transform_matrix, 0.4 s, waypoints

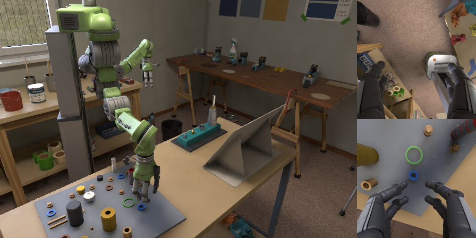R 186 -632 80, 0 -1 -100, 59 81 0, 36, tips 19 -26 147, 18 26 147, -18 26 146, -18 -26 146. L 345 400 167, 0 0 -100, 0 -100 0, 126, tips 18 74 147, 18 -74 147, -18 -74 147, -18 74 147. Base. Camera 97 -1373 751, 24 87 -44, 97 -25 2
right matrix: -0.810 0.587 0.004 0.186 0.587 0.810 -0.005 -0.632 -0.006 -0.002 -1.000 0.080; gripper: 0.036; thumb: 0.019 -0.026 0.147; index: 0.018 0.026 0.147; middle: -0.018 0.026 0.146; ring: -0.018 -0.026 0.146
left matrix: 1.000 -0.001 -0.001 0.345 -0.001 -1.000 -0.001 0.400 -0.001 0.001 -1.000 0.167; gripper: 0.126; thumb: 0.018 0.074 0.147; index: 0.018 -0.074 0.147; middle: -0.018 -0.074 0.147; ring: -0.018 0.074 0.147
base: 0.000 0.000 0.000

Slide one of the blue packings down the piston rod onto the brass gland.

right matrix: -0.809 0.588 0.000 0.179 0.588 0.809 -0.005 -0.636 -0.003 -0.004 -1.000 0.071
left matrix: 1.000 0.000 -0.001 0.345 0.000 -1.000 -0.001 0.400 -0.001 0.001 -1.000 0.168
